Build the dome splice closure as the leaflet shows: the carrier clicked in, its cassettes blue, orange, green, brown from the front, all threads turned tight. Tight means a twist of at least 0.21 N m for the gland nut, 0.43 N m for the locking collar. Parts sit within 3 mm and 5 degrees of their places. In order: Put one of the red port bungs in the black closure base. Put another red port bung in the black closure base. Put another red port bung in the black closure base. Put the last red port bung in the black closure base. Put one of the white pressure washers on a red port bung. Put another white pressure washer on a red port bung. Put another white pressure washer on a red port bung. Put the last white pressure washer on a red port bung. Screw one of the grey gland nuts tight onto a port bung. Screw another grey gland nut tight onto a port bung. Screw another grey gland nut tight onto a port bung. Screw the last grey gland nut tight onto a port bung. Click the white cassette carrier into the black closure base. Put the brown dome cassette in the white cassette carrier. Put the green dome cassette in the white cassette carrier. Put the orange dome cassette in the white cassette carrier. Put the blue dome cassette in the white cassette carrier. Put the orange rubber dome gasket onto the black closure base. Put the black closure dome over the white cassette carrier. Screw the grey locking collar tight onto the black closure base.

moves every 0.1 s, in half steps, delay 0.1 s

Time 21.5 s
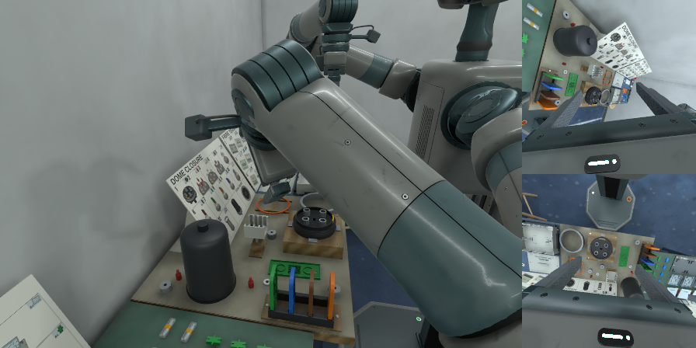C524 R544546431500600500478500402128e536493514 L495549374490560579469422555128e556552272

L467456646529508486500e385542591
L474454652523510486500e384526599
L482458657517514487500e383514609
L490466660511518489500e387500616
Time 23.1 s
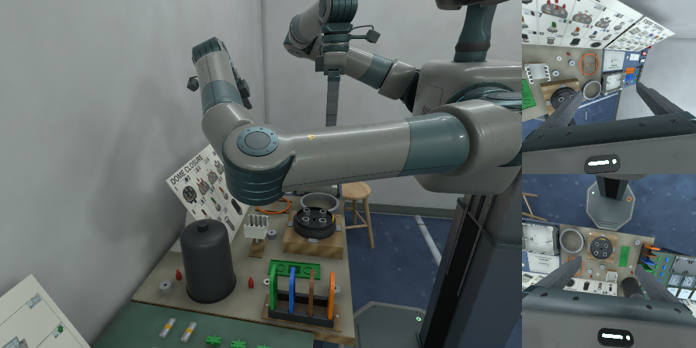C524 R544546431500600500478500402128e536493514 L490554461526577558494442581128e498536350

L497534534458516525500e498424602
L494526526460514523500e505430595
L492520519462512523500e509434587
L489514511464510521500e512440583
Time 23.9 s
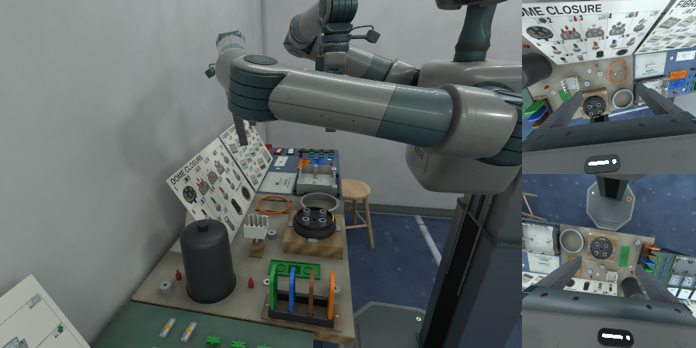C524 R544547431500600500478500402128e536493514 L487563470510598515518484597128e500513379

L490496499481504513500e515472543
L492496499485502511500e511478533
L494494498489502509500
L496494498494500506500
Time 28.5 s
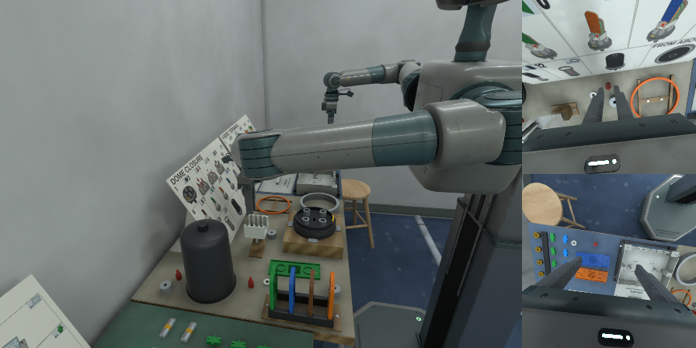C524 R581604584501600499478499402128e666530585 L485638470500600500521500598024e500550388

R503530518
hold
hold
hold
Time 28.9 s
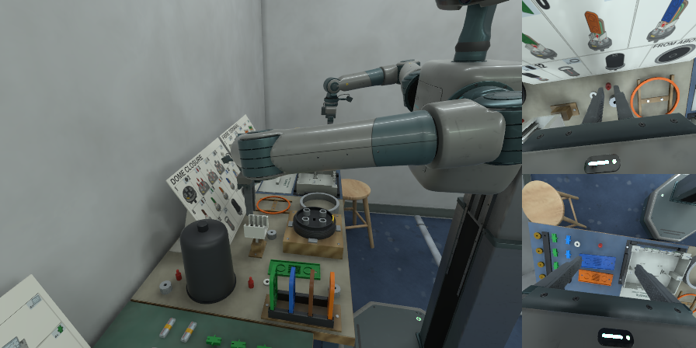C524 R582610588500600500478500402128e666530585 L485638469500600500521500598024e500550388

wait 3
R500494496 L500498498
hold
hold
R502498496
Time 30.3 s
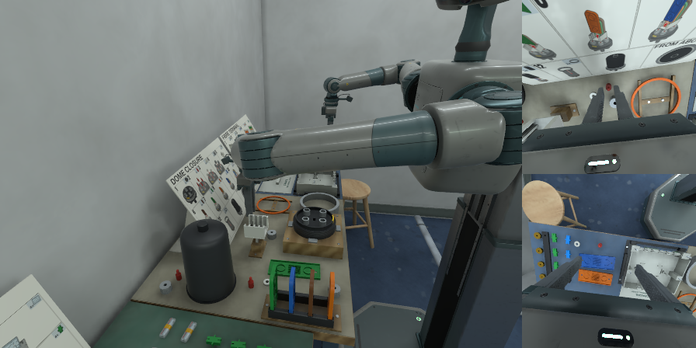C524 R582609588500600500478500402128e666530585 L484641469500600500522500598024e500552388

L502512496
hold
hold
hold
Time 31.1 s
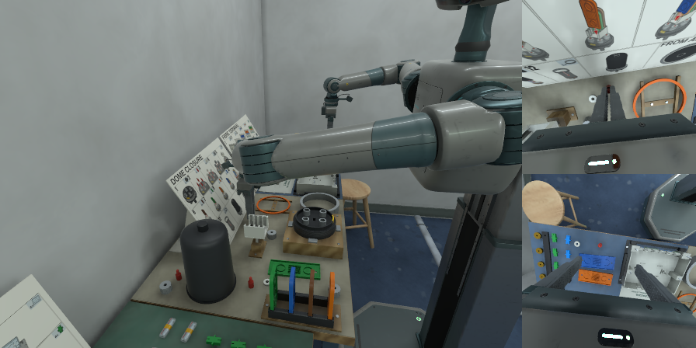C524 R582609588500600500478500402128e666530585 L484643469500600500522500597007e501553388

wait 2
L506472496
L515446493
L539416485
L566404473
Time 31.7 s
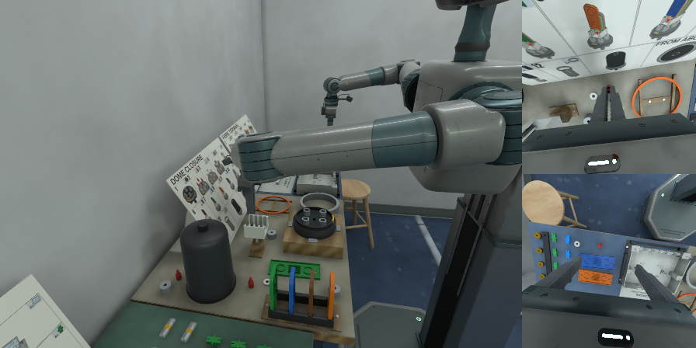C524 R582609588500600500478500402128e666530585 L485638469499600500522500597007e500551387

L593404463
L608412456
L620426453e493452463
Re494502502 L624436451498500496500e496456472
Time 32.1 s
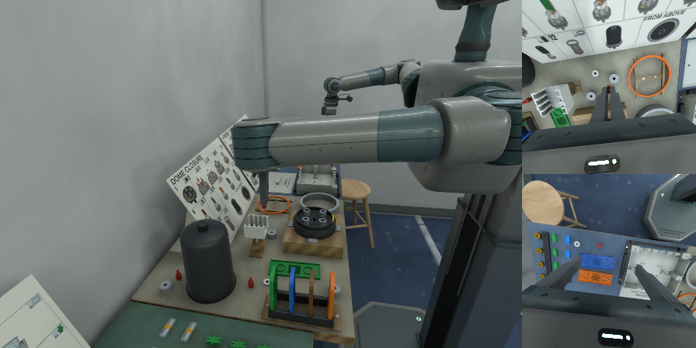C524 R582609588500600500478500402128e666530585 L500623463499600501522499597007e498541380

L630446450
L630458450
L624474451
L610492456
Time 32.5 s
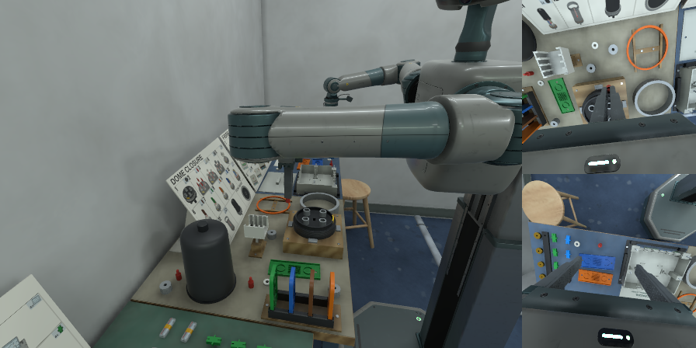C524 R582609588500600500478500402128e666530585 L523614455499600501522499597007e497534375

L579512468
L548526482
L521526492
hold
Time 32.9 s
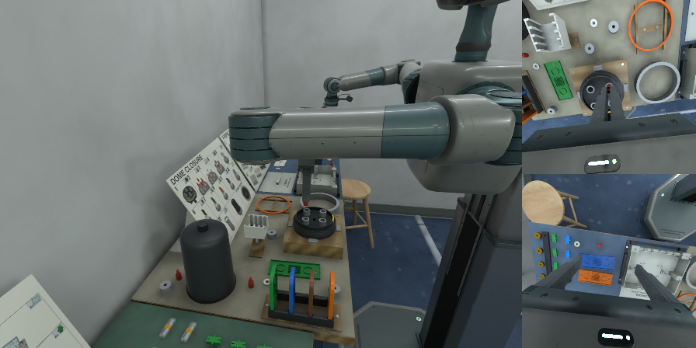C524 R582609588500600500478500402128e666530585 L533616451500600500522500597007e497535375

hold
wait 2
L502500498
L500502500
L500506500500498502500
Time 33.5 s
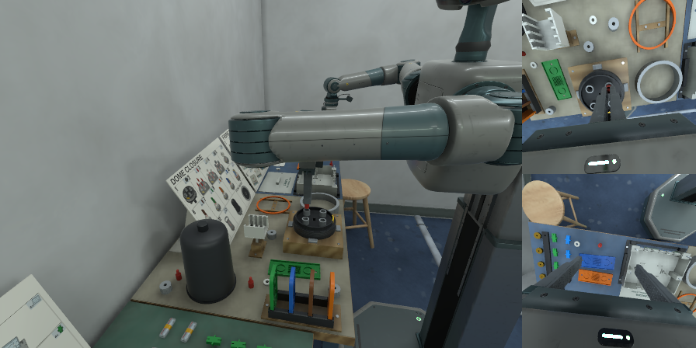C524 R582609588500600500478500402128e666530585 L534618451500600500522500597007e497537375

L500508500
L500510498
L502512498500500500500
L502514496
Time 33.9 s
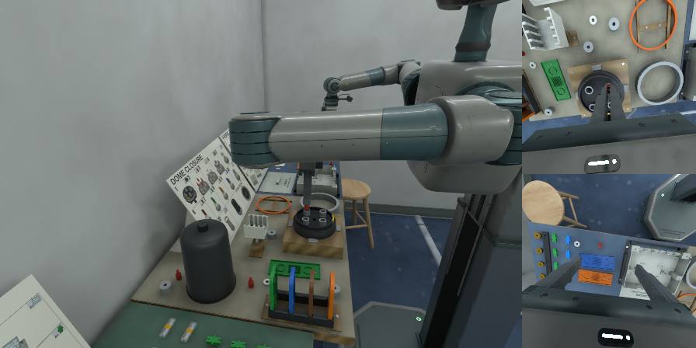C524 R582609588500600500478500402128e666530585 L533619451500600500522500598007e497538376

L502514496
L502498498
hold
hold
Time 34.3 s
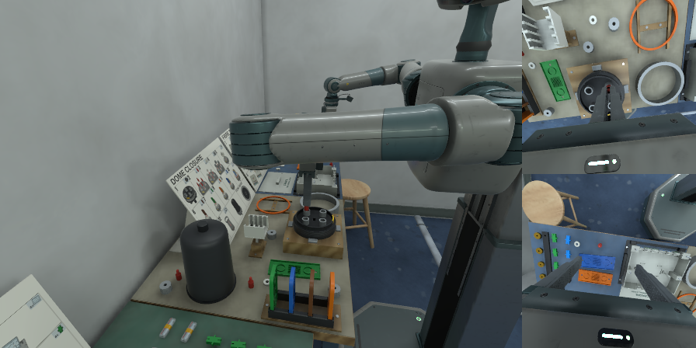C524 R582609588500600500478500402128e666530585 L534620451499600500522500598007e497538376

hold
hold
hold
L500500498
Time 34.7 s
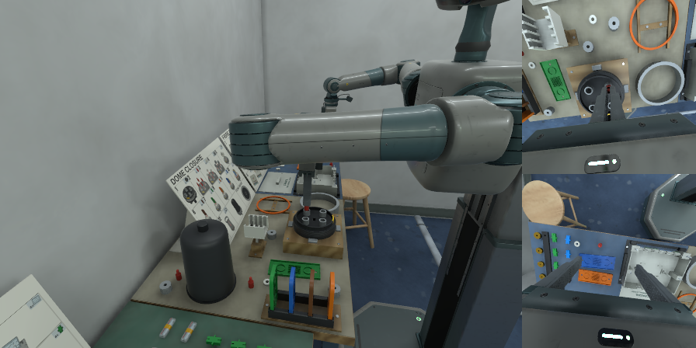C524 R582609588500600500478500402128e666530585 L534620451500600500522500598006e497538376

L500502498
L498504498
L498502496
L498502494
L501502492
L502502494
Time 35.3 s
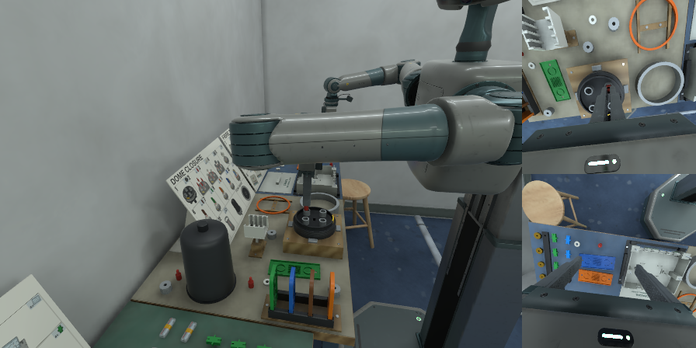C524 R582609588500600500478500402128e666530585 L533620451500600500522500598006e497539376

L506502494
L506502496
L506502498
L504502500
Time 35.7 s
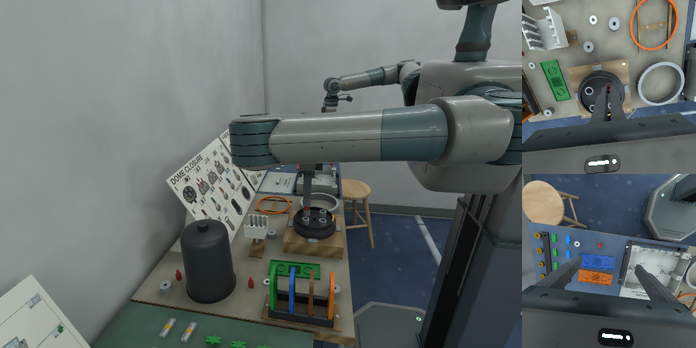C524 R582609588500600500478500402128e666530585 L533620451500600500522500598006e497538376

L502500502
L500498500
L498498500
L498498498
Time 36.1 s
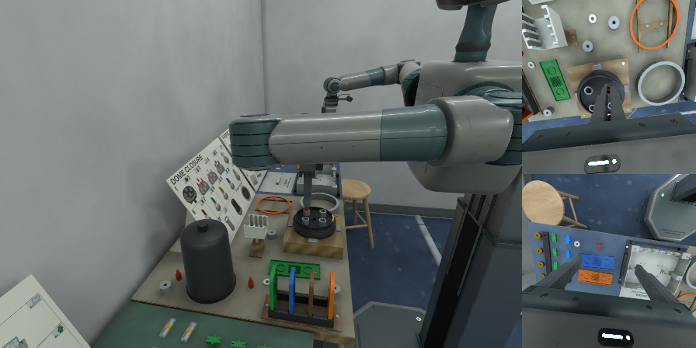C524 R582609588500600500478500402128e666530585 L534620451500600500522500598006e497539376

L500498496
hold
hold
hold
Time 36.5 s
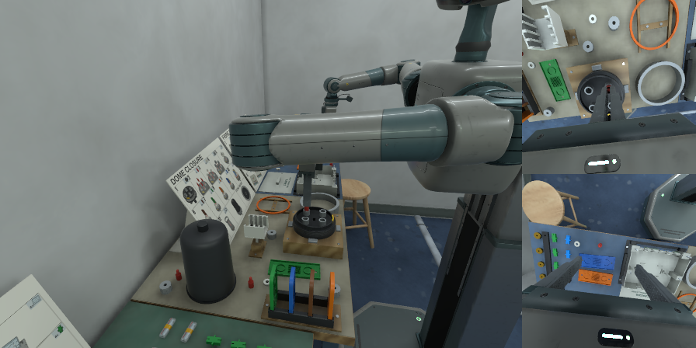C524 R582609588500600500478500402128e666530585 L534620451500600500522500598006e497539376

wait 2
L500502498
L500506498
L500508498
L500510498
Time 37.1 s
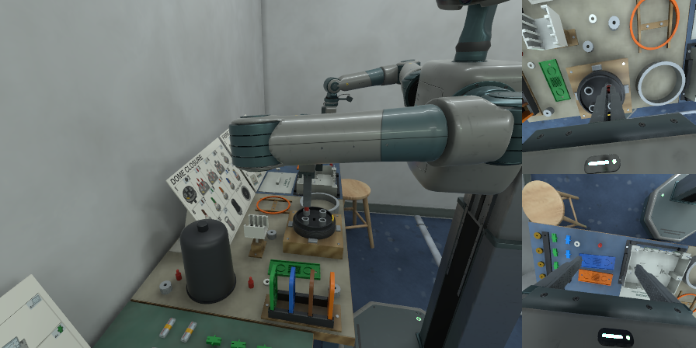C524 R582609588500600500478500402128e666530585 L534621451500600500522500598006e497539376

L500510498
L500512498
L500510498
L500510498
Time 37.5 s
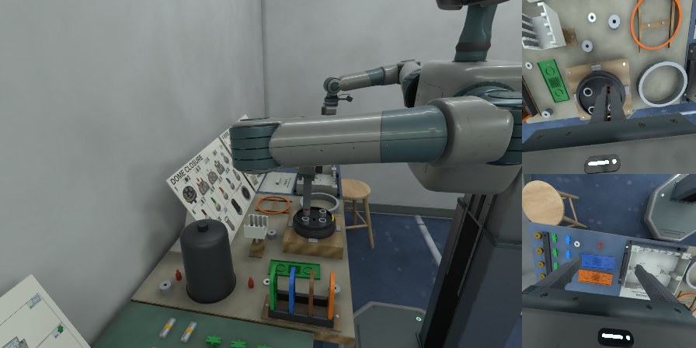C524 R582609588500600500478500402128e666530585 L534623451500600500522500598006e497541376

L500508498
hold
hold
hold
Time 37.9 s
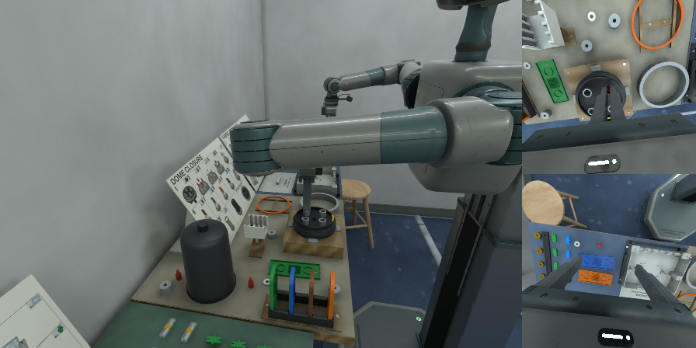C524 R582609588500600500478500402128e666530585 L534624451500600500522500598006e497542376

L500500498500500500510
hold
hold
hold
L504498496
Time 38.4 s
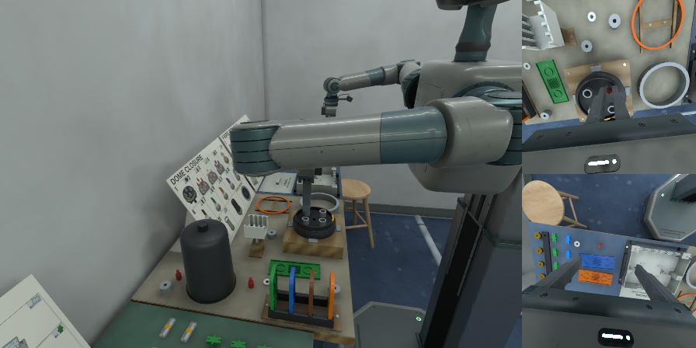C524 R582609588500600500478500402128e666530585 L533624451500600500522500598016e497542376

hold
hold
hold
L500474496
L495450490502500500508
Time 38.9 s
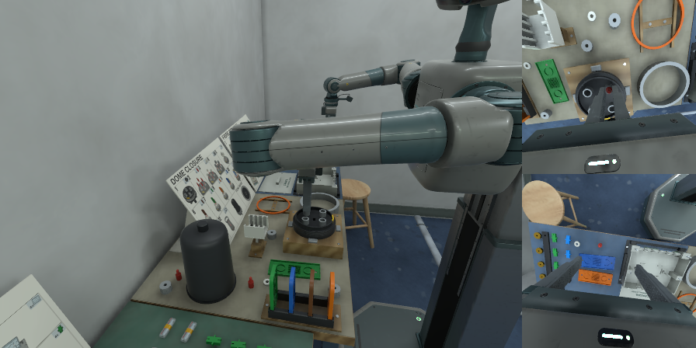C524 R582609588500600500478500402128e666530585 L534624451500600500522500598016e497542376

L473436464
L449442432
L431464406500500500500
L420488394
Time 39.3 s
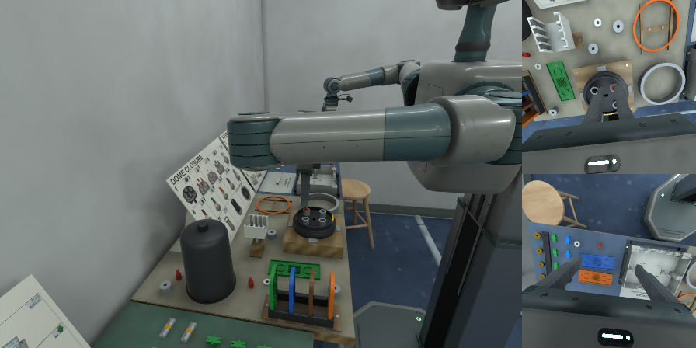C524 R582609588500600500478500402128e666530585 L530616447500600501522499598024e497536369

L418510389e514496373
L416522389
L416528389
L418534389
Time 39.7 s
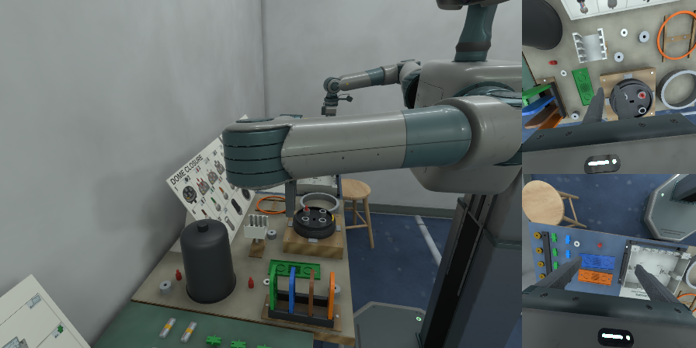C524 R582609588500600500478500402128e666530585 L514616427500600501522499598024e500535342

L418540391
L420544392
L420548394e535514416
Re496502502 L424552398
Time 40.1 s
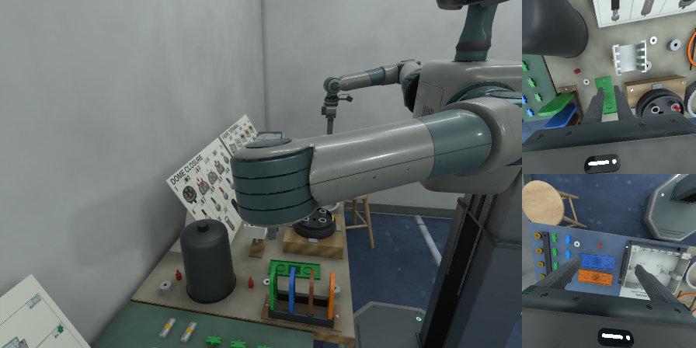C524 R582609588500600500478500402128e666530585 L500623409501600501522499598024e506538324

L431556408
L440556423
L460556445
L476548468
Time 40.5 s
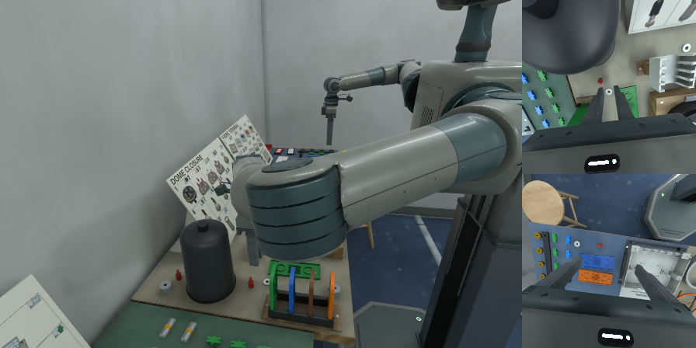C524 R582609588500600500478500402128e666530585 L490632395501600500522499598024e509540316

L493530485
hold
hold
L502500498
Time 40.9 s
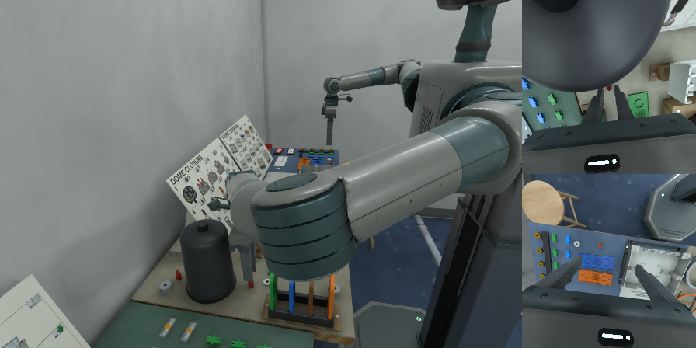C524 R582609588500600500478500402128e666530585 L487638392500600500522500598024e511543315

hold
hold
hold
L502514498
L504528498
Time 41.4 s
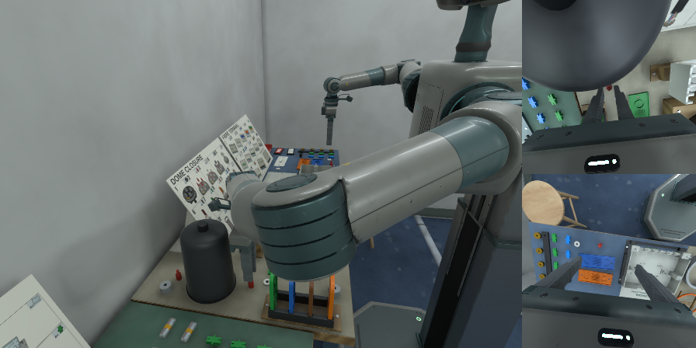C524 R582609588500600500478500402128e666530585 L487638392500600500522500598024e511544315

L504532498
L502524498
hold
hold
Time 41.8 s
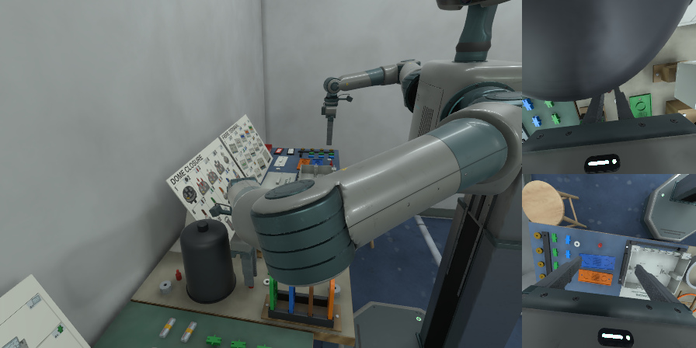C524 R582609588500600500478500402128e666530585 L487643392500600500522500598024e510546315

hold
L502500498500500500476
hold
hold
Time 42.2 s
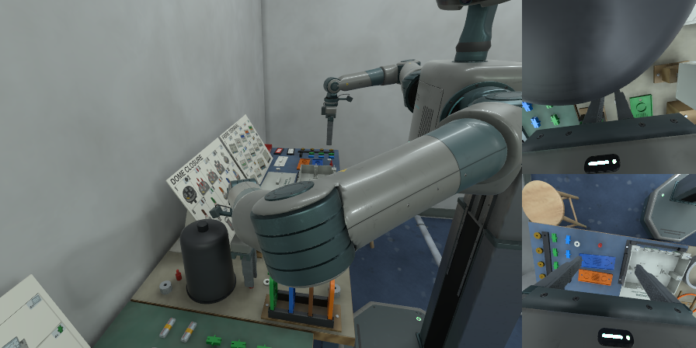C524 R582609588500600500478500402128e666530585 L487643392500600500522500598010e510546315

hold
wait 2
L508480507
L517458515
L537434539
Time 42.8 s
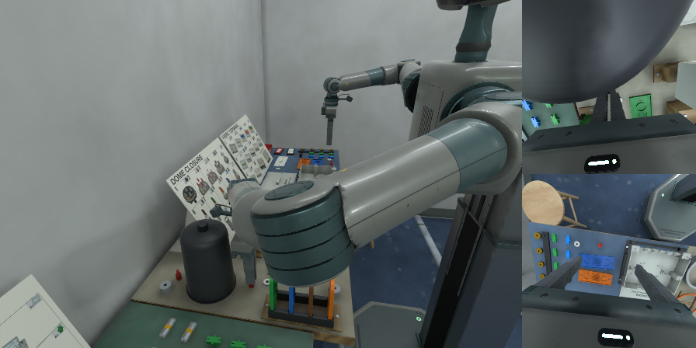C524 R582609588500600500478500402128e666530585 L488642392500600500522500598007e510546315

L560426559
L574428576
L582432583
L586438587
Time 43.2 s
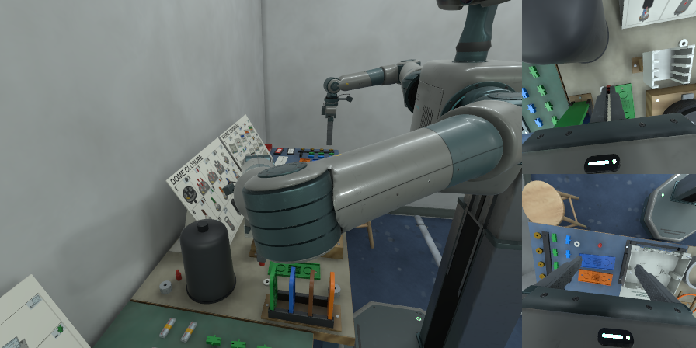C524 R582609588500600500478500402128e666530585 L499629404500600500522500598007e507541322

L588442587
L587446589e467478596
Re496500502 L589450589e466474600
L591454591
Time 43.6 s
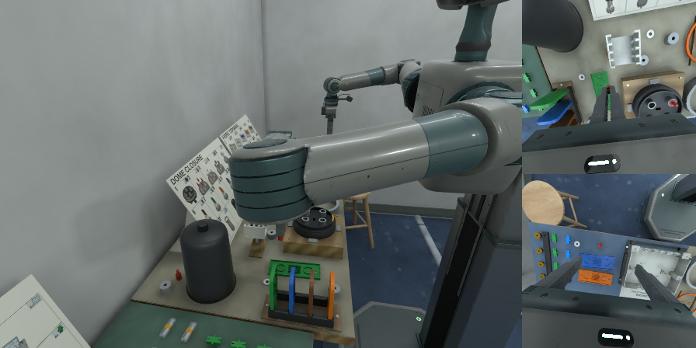C524 R582609588500600500478500402128e666530585 L511621417500600500522500598007e502538333

L589460591
L584470585
L574484576
L554506550
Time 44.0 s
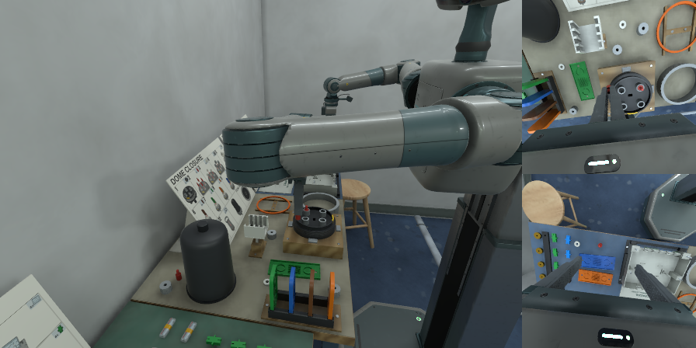C524 R582609588500600500478500402128e666530585 L527615434500600500522500598007e497535356

L532522527
L513522509
L504514500
hold
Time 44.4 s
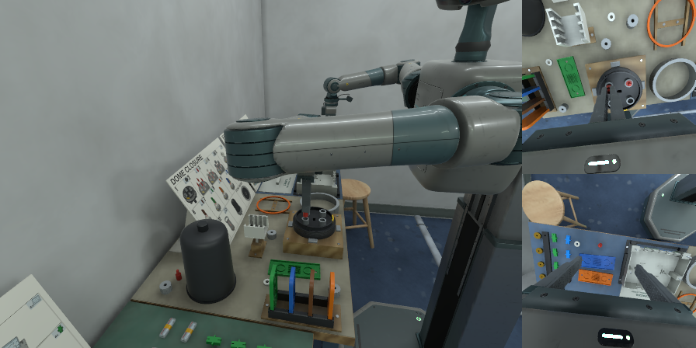C524 R582609588500600500478500402128e666530585 L531618438500600500522500598007e497537361

L502500498
hold
hold
hold
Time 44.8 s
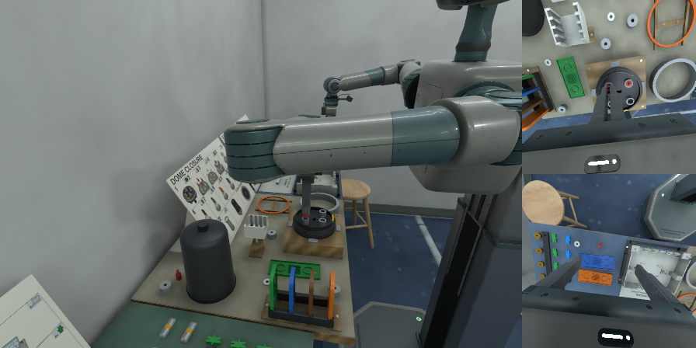C524 R582609588500600500478500402128e666530585 L531618438500600500522500598007e497538361

L500502500
L500504500
L502508500
L502510498
L502512498
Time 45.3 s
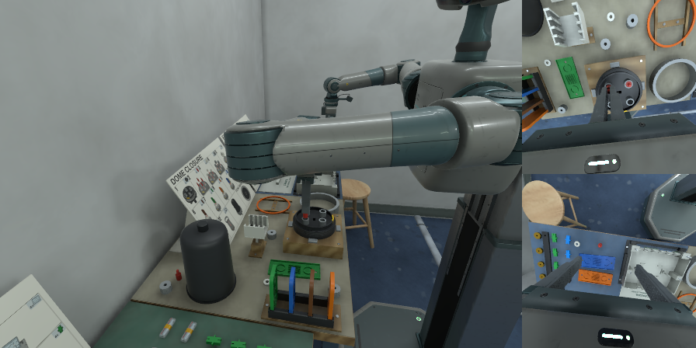C524 R582609588500600500478500402128e666530585 L531619438500600500522500598007e497538362

L500512498
L500512498
L502514498
L502514498
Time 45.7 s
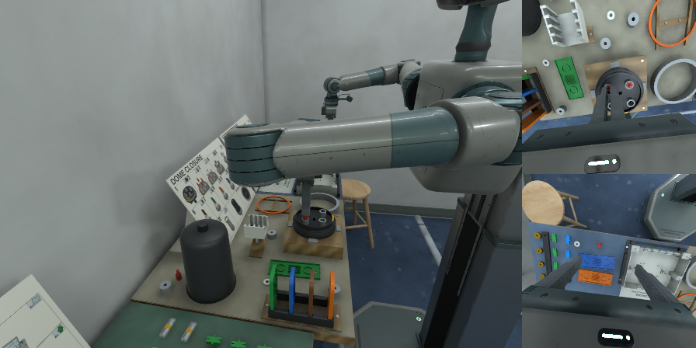C524 R582609588500600500478500402128e666530585 L531621438500600500522500598007e497540362

L502514498
L500512498
L500510498
hold
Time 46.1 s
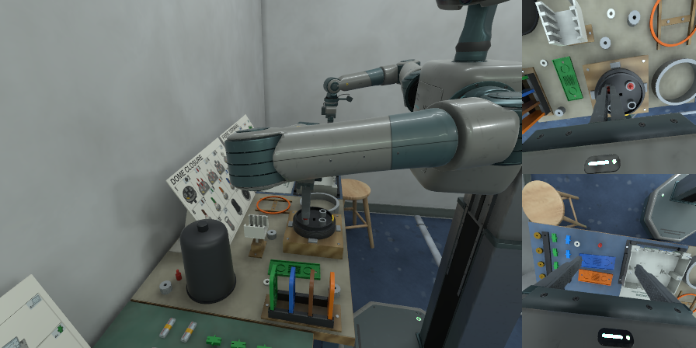C524 R582609588500600500478500402128e666530585 L531623438500600500522500598007e497542362

L502502498
hold
hold
hold
L502498498500500500510
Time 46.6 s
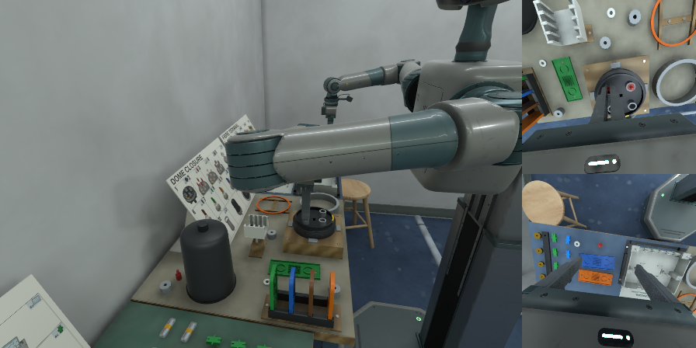C524 R582609588500600500478500402128e666530585 L531624438500600500522500598007e497543362

hold
hold
hold
L494476496
L485452493
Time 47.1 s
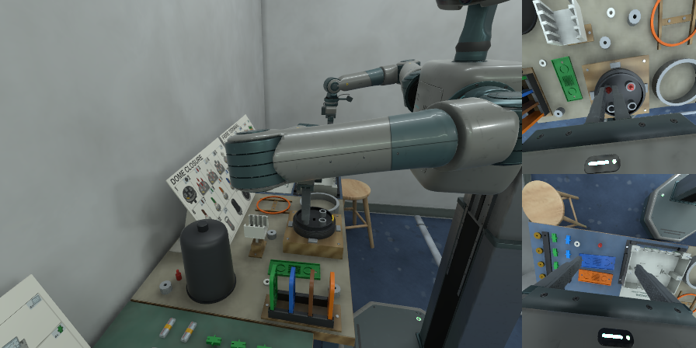C524 R582609588500600500478500402128e666530585 L531624438500600500522500598017e497543362

L451432482500498502500e499442464
L418432470500496500508
L389436459
L377444454500496500500
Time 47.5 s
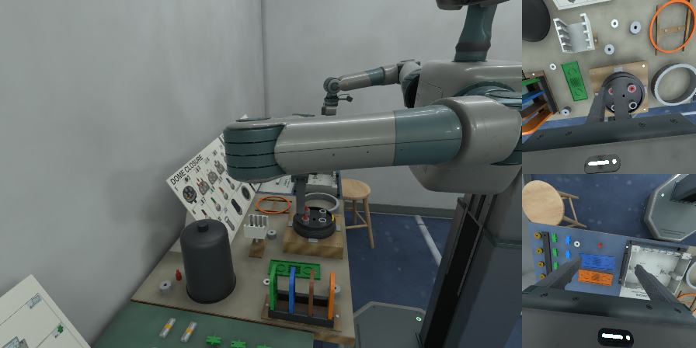C524 R582609588500600500478500402128e666530585 L522614436500600500520500598025e498533353

L373450452500496500500
L371454452500494502500
L369458452
L369460452500496502500
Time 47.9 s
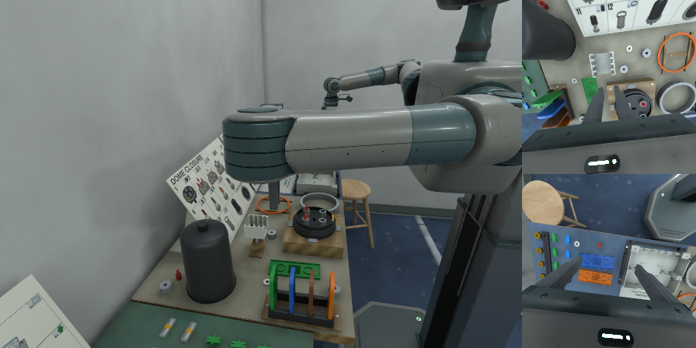C524 R582609588500600500478500402128e666530585 L503607429501600500518500598025e499530345

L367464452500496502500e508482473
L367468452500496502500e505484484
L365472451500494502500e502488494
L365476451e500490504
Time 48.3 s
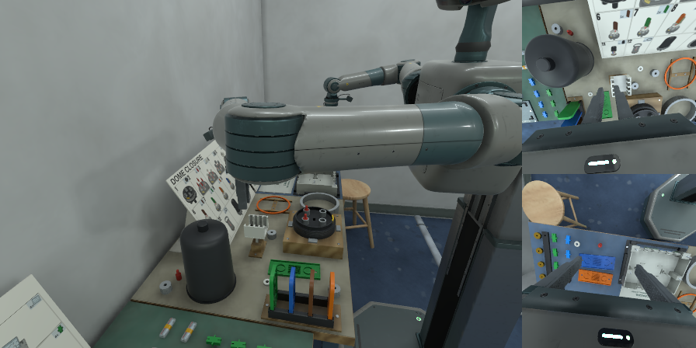C524 R582609588500600500478500402128e666530585 L481601421501600500516500599025e501527339

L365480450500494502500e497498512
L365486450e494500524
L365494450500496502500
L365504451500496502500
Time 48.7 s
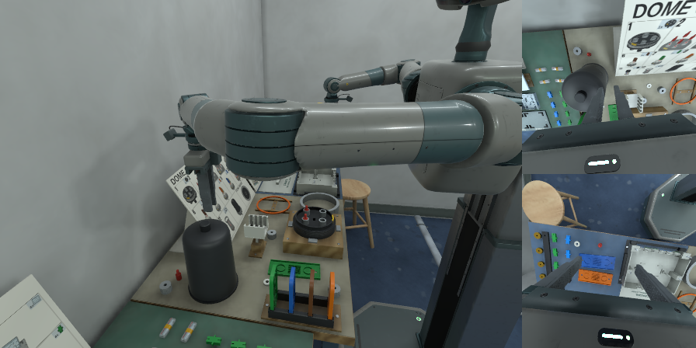C524 R582609588500600500478500402128e666530585 L455597412501600500513500599025e500526341

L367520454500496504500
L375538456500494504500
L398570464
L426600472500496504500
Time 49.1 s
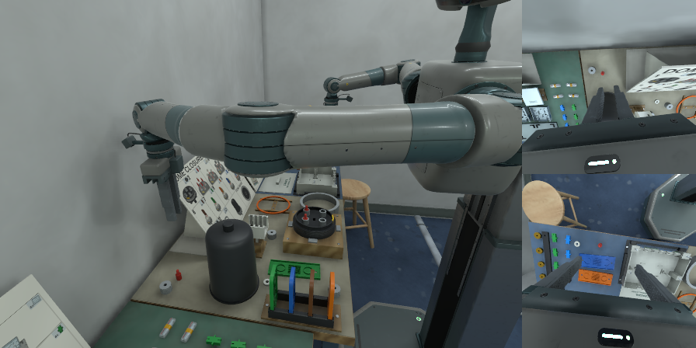C524 R582609588500600500478500402128e667530585 L435600406501600501511499599025e498529349

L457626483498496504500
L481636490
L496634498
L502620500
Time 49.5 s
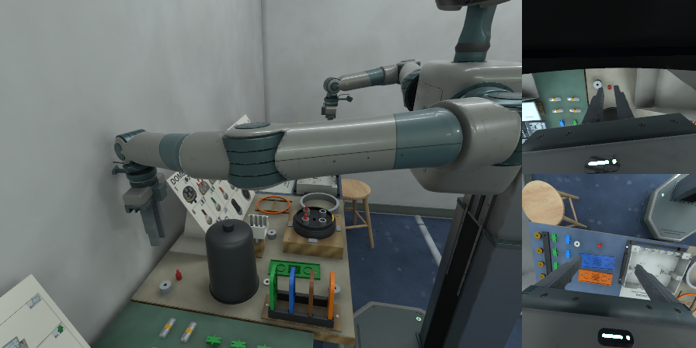C524 R582609588500600500478500402128e667530585 L425618402501600500508500600025e497540358

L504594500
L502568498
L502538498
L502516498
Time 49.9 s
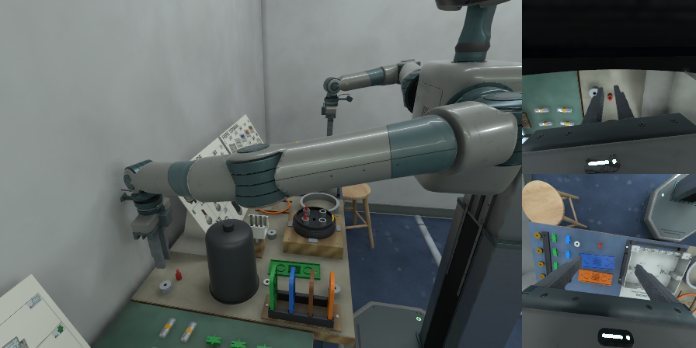C524 R582609588500600500478500402128e667530585 L425636402500600500508500600025e498550361

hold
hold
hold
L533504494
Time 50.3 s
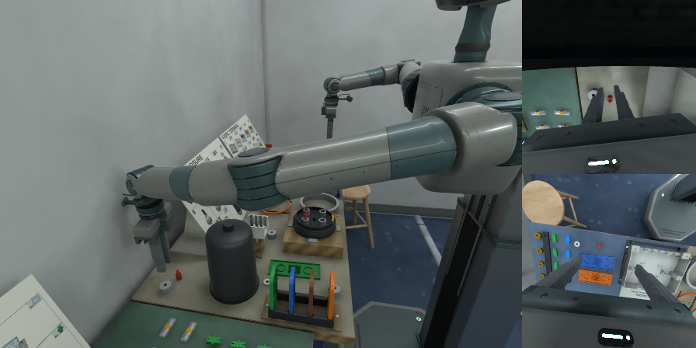C524 R582609588500600500478500402128e667530585 L425638402500600500508501600025e498551361

L559510491502500500500
L565514487
L547516490
L524516496
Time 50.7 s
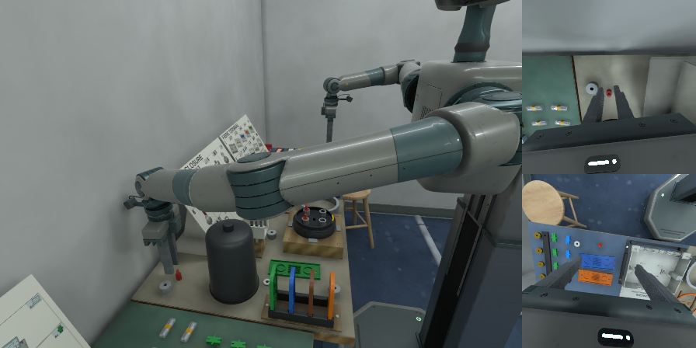C524 R582609588500600500478500402128e667530585 L432640401499600500508500600025e499551352

L510516501
hold
L502504498
hold
